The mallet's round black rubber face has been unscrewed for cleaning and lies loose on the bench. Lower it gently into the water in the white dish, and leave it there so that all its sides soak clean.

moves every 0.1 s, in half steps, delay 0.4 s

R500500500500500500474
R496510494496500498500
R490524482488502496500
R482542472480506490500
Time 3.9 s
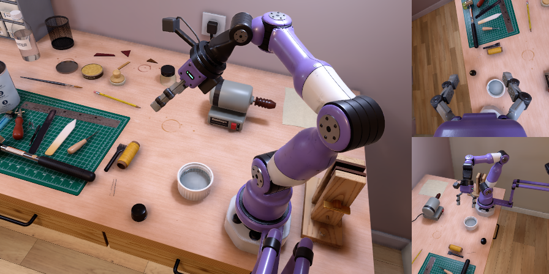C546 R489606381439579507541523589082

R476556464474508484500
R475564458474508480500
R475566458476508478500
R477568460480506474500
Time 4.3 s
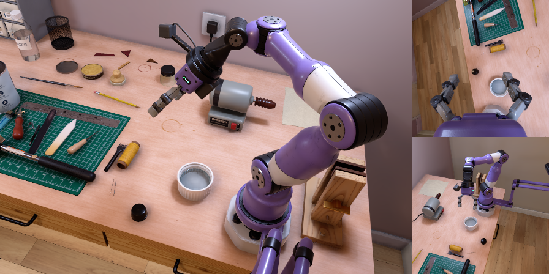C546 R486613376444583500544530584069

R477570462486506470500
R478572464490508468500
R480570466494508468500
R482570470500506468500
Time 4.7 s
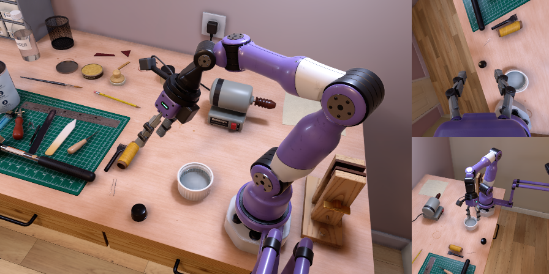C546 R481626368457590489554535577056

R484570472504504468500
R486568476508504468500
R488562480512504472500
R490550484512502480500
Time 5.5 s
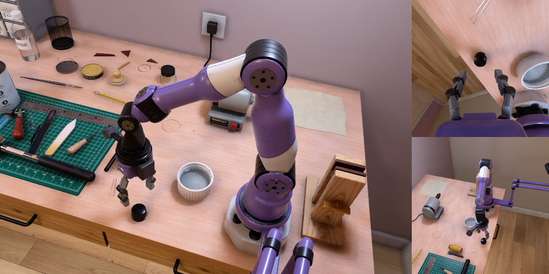C546 R474656356502600493570504572056

R500500500
hold
R500506500
R500516502
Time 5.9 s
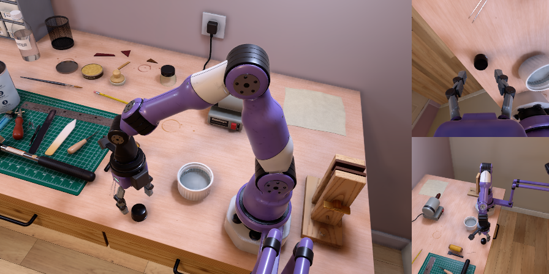C546 R474658356505600495570500572056

R500524502
R500530500
R500530500
R500528502
R500522502
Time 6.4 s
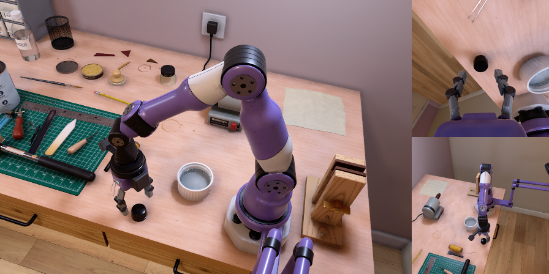C546 R473661356505600495570500572056

R500514500
R500508500
hold
hold
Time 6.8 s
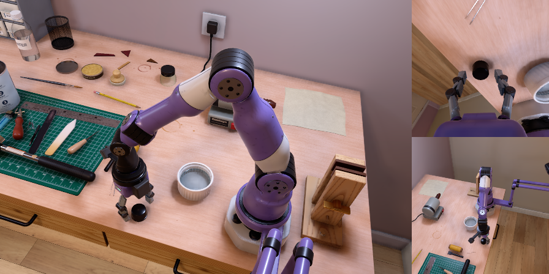C546 R473667356505600495570500572056

R500500500500500500472
hold
hold
hold
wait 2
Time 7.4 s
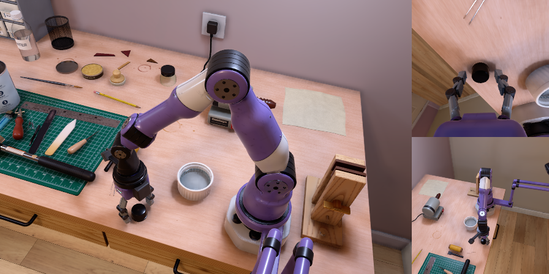C546 R473668356505600495570500572056

hold
R502490500
R504476502
R514458510500502500490
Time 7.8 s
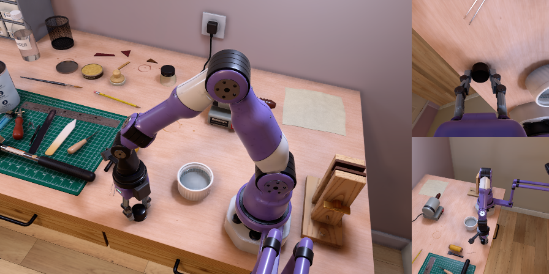C546 R473668356505600495570500572034

R530442520500504500500
R550444531500506500500
R565456541502508500500
R575470545502508498500
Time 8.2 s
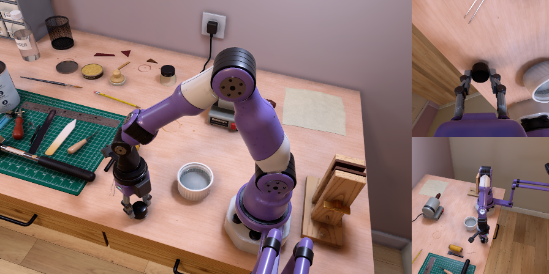C546 R475663357505600495570500571034

R579480549500508498500
R579490549500508498500
R575500545502508498500
R560506535502506498500
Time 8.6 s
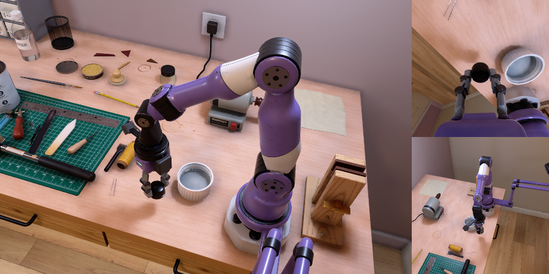C546 R488653365503600495574501567034

R540510525502504498500
R520510514
R508506506500502498500
hold
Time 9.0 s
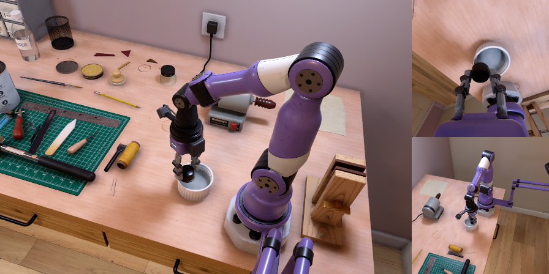C546 R504652375503600495578501563034

hold
hold
R500506500
R498516500
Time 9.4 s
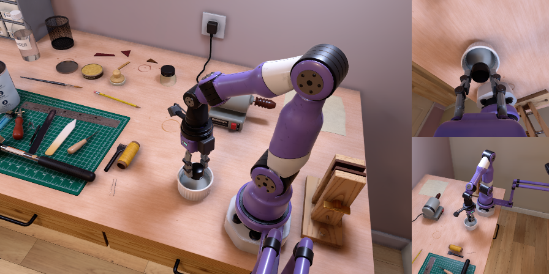C546 R507654377504600495578500562034

R498524500
R500528500
R500528500
R500526500
R500522500
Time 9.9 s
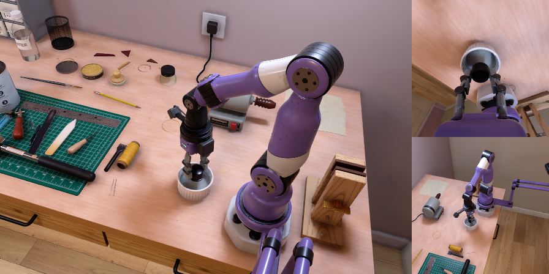C546 R506657377504600495579500562034

R500518500
R500514500
R500512500
R500510500
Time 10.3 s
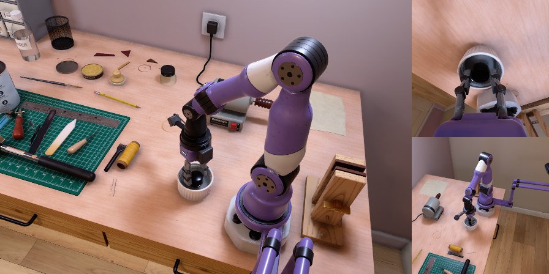C546 R506663377504600495579500562034

R500508500
hold
R500502500
R500502500
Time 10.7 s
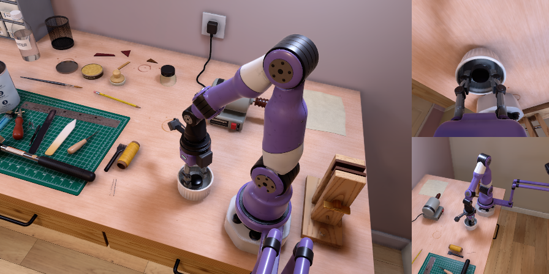C546 R506666377504600495579500562034

hold
hold
R500500500500500500510
R500500500500500500507
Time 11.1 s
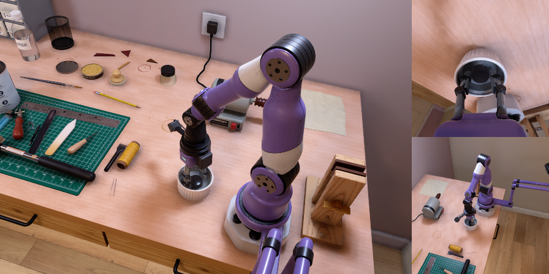C546 R506666377504600495579500562034

hold
hold
hold
hold
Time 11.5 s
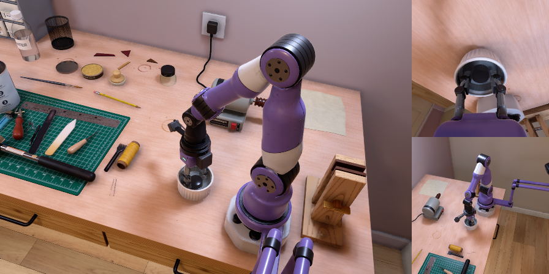C546 R506666377504600495579500562034

R500498500
R500490500
R498478500
R498468502
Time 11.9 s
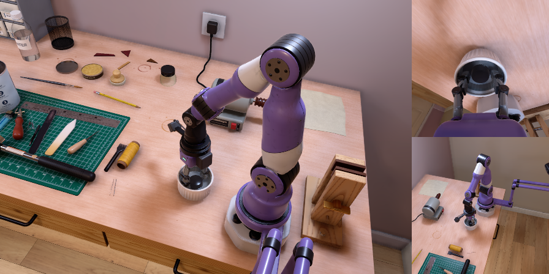C546 R506666377504600495579500562041

R498454502
R498440504
R498432504
R496428504
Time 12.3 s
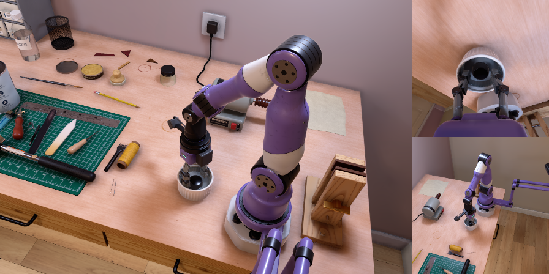C546 R506662377504600495579500562041

R496438504
R498452502
R500470502
hold
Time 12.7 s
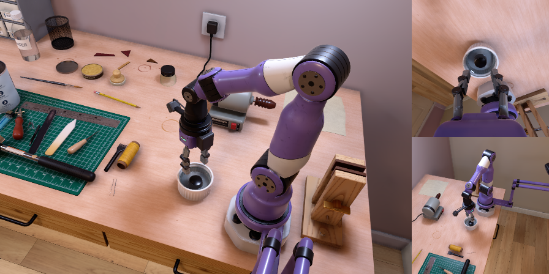C546 R505647377504600495578500562041

hold
R500500500
hold
hold
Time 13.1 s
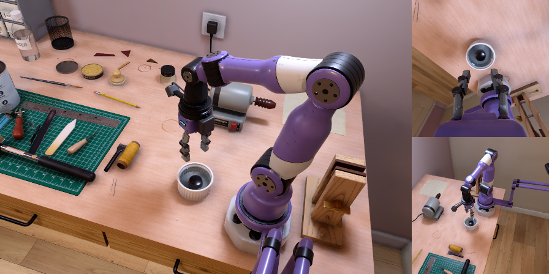C546 R505640378504600495579500562041

hold
hold
hold
hold
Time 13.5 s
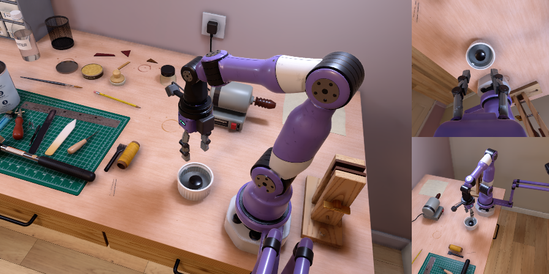C546 R505640378504600495579500562041

hold
hold
hold
hold
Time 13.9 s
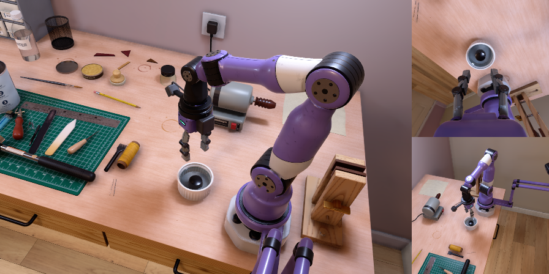C546 R505640378504600495578500562041

hold
hold
hold
hold
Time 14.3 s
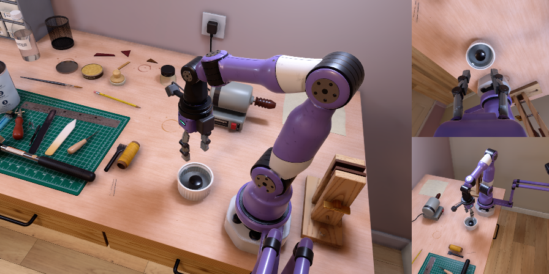C546 R505640378504600495579500562041

done
